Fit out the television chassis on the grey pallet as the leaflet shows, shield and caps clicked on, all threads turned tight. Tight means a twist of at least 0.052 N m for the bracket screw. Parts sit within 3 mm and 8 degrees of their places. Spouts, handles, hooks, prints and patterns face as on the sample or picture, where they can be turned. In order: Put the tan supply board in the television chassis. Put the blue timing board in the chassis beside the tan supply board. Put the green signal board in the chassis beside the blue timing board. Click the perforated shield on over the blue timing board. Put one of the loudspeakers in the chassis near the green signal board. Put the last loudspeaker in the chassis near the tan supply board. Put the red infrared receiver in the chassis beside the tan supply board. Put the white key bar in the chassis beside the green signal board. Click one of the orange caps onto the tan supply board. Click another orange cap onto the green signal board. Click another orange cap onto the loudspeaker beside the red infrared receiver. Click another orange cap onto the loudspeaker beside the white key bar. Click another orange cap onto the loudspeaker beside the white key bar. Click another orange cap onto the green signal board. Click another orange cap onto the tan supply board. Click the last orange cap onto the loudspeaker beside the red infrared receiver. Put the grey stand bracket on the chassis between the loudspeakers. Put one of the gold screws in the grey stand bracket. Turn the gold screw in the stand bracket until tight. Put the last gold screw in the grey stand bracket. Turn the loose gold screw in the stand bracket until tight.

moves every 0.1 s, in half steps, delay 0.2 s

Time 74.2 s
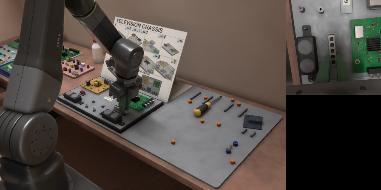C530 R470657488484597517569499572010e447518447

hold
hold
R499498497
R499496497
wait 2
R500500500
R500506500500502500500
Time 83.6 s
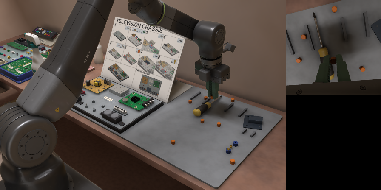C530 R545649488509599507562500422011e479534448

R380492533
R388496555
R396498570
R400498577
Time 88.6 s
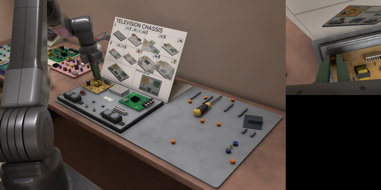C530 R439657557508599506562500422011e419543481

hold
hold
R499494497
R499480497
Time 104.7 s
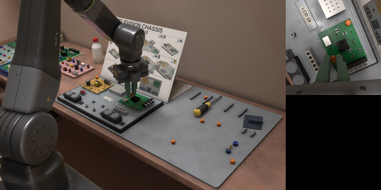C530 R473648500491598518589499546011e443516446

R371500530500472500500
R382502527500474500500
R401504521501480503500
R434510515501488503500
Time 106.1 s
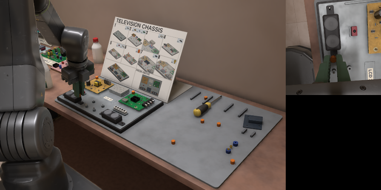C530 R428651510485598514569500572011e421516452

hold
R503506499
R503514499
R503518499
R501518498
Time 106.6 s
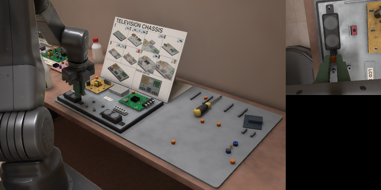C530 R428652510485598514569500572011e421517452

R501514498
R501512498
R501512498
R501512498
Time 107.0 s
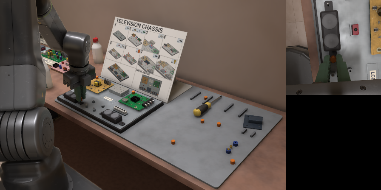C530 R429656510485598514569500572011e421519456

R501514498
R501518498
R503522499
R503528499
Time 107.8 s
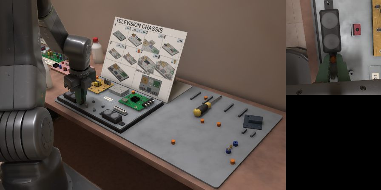C530 R428658510484597516569499572011e422520458

R501516498
R501502498496500499510
R503500499498500499507
hold
R503498499
hold
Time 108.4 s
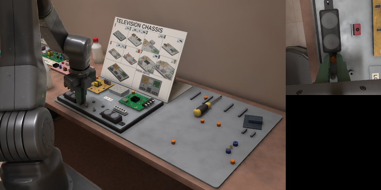C530 R428658510484598514569500572011e422520457

R501498498
R501496498
R501480498
R504464495
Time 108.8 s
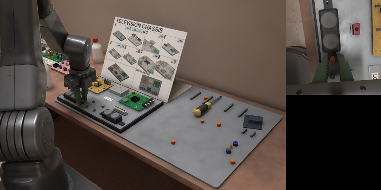C530 R429658510485598514569500572018e422520457

R523458480
R548462463499500497506
R575476444497502497500
R592490429497502497500
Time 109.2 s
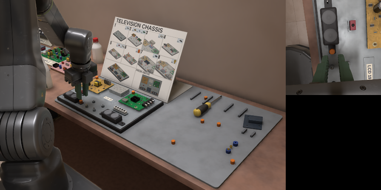C530 R432651508485598515570500572018e423516452

R603500422497502497500
R605504420495504496500
R605504420495504494500
R603504420496504494500
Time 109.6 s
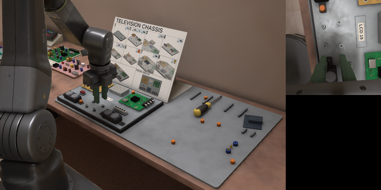C530 R453649492487598512571500571024e432513444

R605504420496504494500
R606504418495504496500
R606504418495504496500
R605504420496502494500
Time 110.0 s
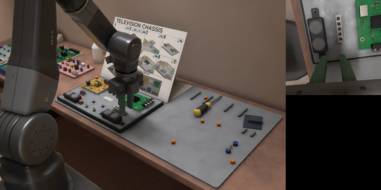C530 R476649475491599510573500569024e443512438

R605506420494502494500
R605504420494504494500
R605504420496504494500
R605504422496504494500
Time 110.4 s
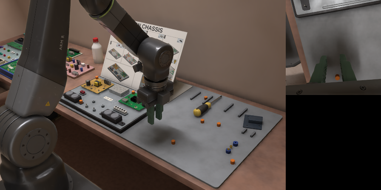C530 R496650460493600507574500567024e456514432

R605504422495504496500
R605504420495502496500
R605504420496502494500
R602504423496504494500
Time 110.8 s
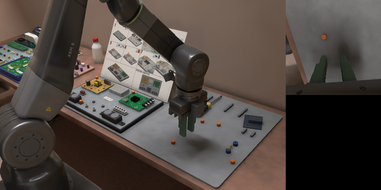C530 R519651442496600504576500565024e469517426

R591506431496504494500
R575510442495502496500
R549514463
R525516481
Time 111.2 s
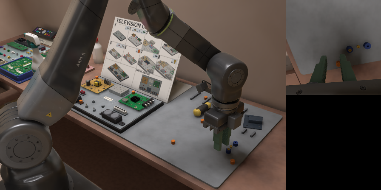C530 R543653424499600501578500563024e482523419

R509510492
hold
hold
hold
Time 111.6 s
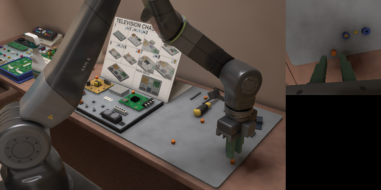C530 R549655420499600500578501563024e488527417

hold
hold
R495498503
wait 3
R498508499
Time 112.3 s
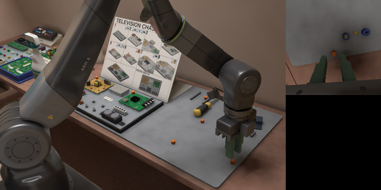C530 R549655421500600500578500563024e488527418

R498520499500502500500
R498526499
R497526501
R497520501
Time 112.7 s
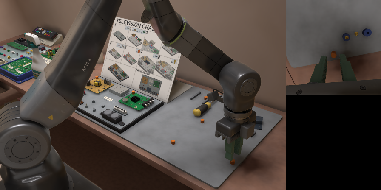C530 R549658420499600500578501562024e489528418

R498514499501500498476
R498506499
hold
hold
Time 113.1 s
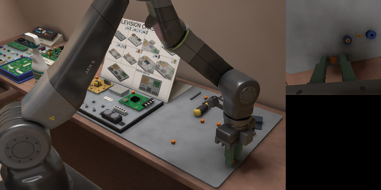C530 R549663421500600500578500562024e492531419

hold
hold
R498494499
R498480499
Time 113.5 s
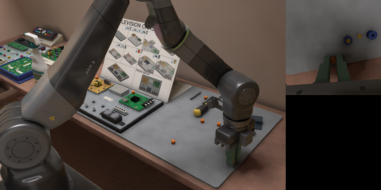C530 R549663421500600500578500562011e492531419

R493464502
R471454518
R445456535
R416468553
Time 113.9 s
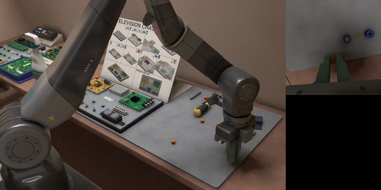C530 R548659421500600500578500562011e489529418

R398480564
R390488570
R387492571
R385494570
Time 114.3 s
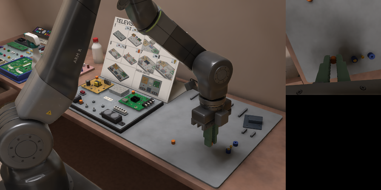C530 R532652432501600500578500562011e476520423

R385492570
R387492571
R389492572
R389494572
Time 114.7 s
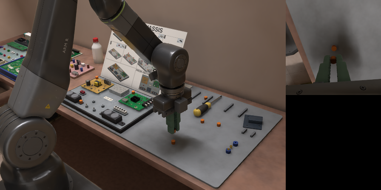C530 R507651447501600500578500562011e460514429

R390494570
R400496563
R416500553
R445510535
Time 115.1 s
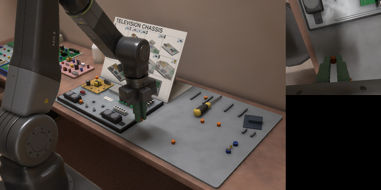C530 R485649461501600500578500562011e445511434

R471516520
R489512509
hold
hold
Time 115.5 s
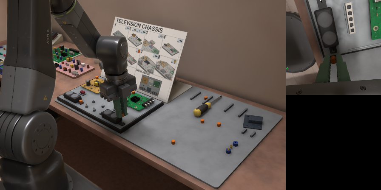C530 R470651471501600500578500562011e438511439

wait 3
R503498499
hold
R501500498
hold
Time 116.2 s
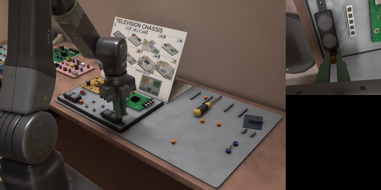C530 R469652472500600500578500562011e438512439

hold
R499506497
R499516497
R501520498
R500518500
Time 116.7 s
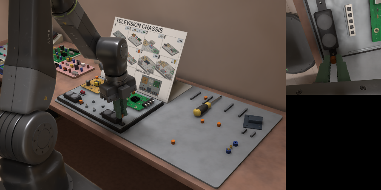C530 R469652471500600500578500562011e439512440

R500514500
R499512497
R499510497500498500500
R501510498
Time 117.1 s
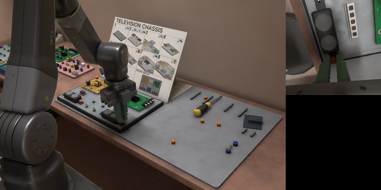C530 R469656471500600500578500562011e440514444

R501516498
R501518498
R499520497
R501524496
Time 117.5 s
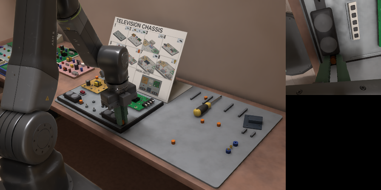C530 R469658471500600500578500563011e441515446

R501526496
hold
R501528496
hold
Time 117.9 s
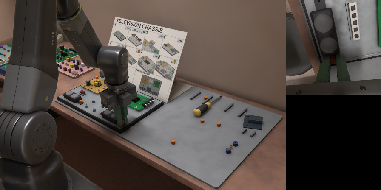C530 R469659472500600501578499563011e442516447

hold
R501514496
R501502496497502501510
R499500496498502499508
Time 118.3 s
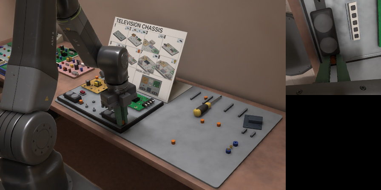C530 R469659472500600501578499563011e442516447

R499500496500500500500
hold
R501496498
R500480500
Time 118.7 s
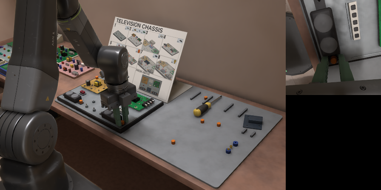C530 R469659471500600500578500563021e441516446

R505464497
R524458485
R548464469500500500506
R574480452
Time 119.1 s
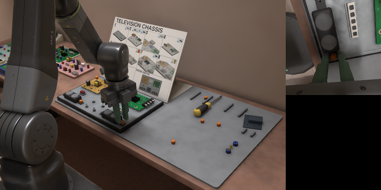C530 R470655471500600500578500563019e440513442

R595496440
R607506433
R607512433
R595514440
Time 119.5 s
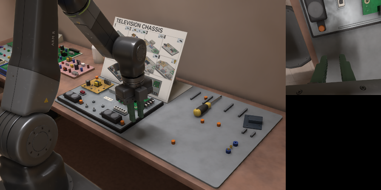C530 R485650462499600500578501563025e447511434

R577514451
R551518466
R527520481
R511512493
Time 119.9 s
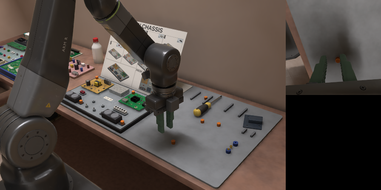C530 R506653449499600500578501563025e461515431

hold
hold
hold
hold
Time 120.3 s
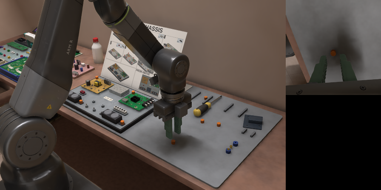C530 R510655446500600500578500563025e465517431

hold
R496500499
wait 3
R497508501
R499520502
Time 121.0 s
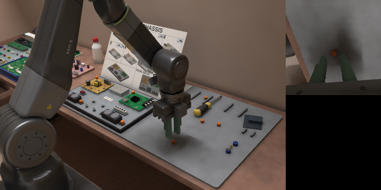C530 R509656446500600500578500563025e465517431

R500526500
R498526499
R498522499
R498514499501500498475
